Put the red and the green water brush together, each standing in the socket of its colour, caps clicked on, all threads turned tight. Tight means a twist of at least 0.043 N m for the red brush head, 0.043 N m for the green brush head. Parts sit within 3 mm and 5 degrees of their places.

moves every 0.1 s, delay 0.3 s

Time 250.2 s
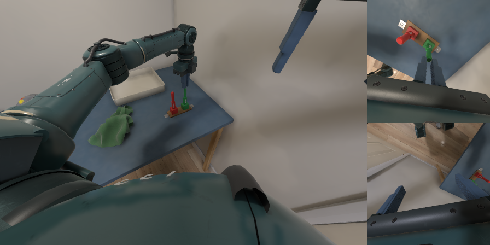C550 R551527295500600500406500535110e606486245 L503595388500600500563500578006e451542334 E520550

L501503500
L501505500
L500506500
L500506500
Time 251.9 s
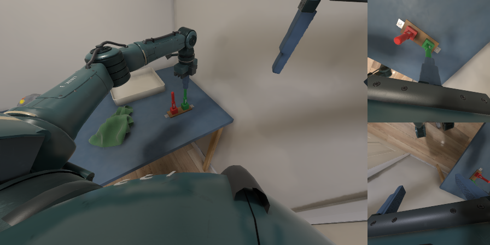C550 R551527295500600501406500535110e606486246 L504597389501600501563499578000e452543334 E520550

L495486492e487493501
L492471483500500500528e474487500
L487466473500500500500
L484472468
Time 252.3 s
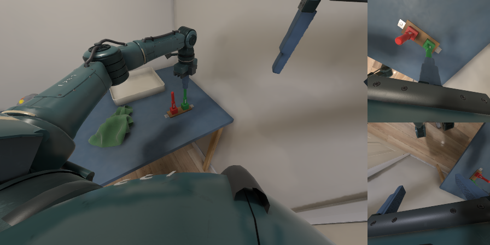C550 R551527295500600500406500535110e606486245 L503597388500600500563500578000e451542334 E520550

L487482473
L492489483
L496495492
hold
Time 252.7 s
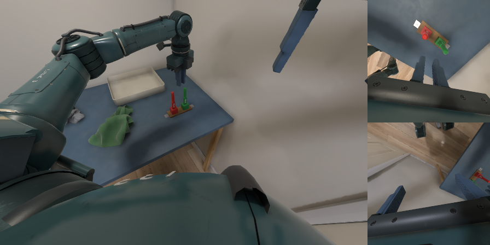C550 R551527295500600500406500535110e606486245 L497583376500600501563500578022e437537333 E520550

hold
hold
hold
hold
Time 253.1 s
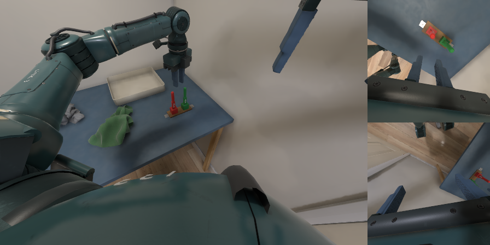C550 R551527295500600500406500535110e606486245 L495581373500600500563500578028e433536332 E520550

hold
hold
hold
hold
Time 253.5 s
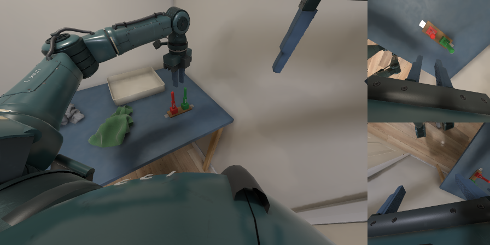C550 R551527295500600500406500535110e606486245 L495581373500600500563500578028e433536332 E520550

hold
hold
hold
hold
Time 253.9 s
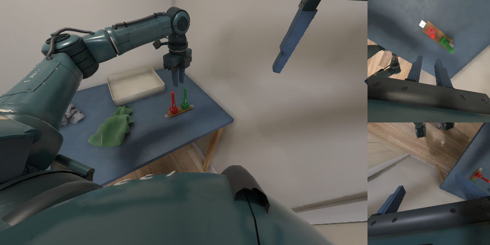C550 R551527295500600500406500535110e606486245 L495581373500600500563500578028e433536332 E520550

hold
hold
hold
hold
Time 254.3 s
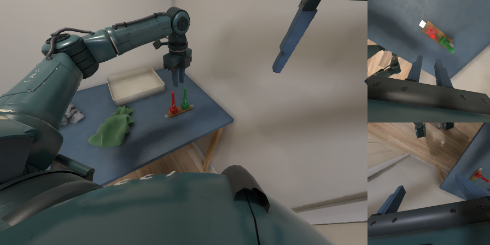C550 R551527295500600500406500535110e606486245 L495581373500600500563500578028e433536332 E520550

hold
hold
hold
hold
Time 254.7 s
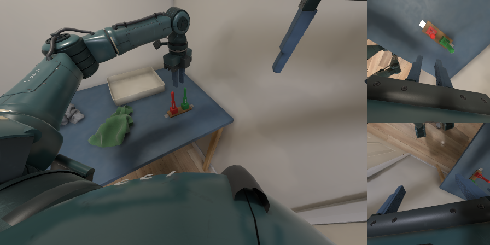C550 R551527295500600500406500535110e606486245 L495581373500600500563500578028e433536332 E520550

hold
hold
hold
hold
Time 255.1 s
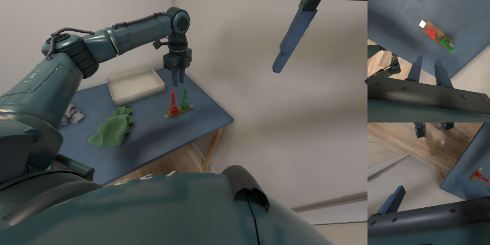C550 R551527295500600500406500535110e606486245 L495581373500600500563500578028e433536332 E520550

hold
hold
hold
hold
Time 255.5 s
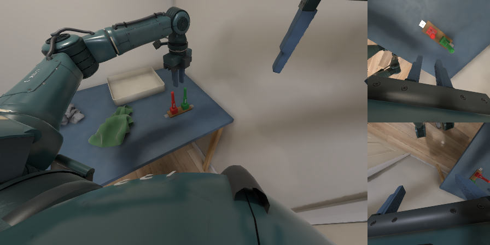C550 R551527295500600500406500535110e606486245 L495581373500600500563500578028e433536332 E520550

done
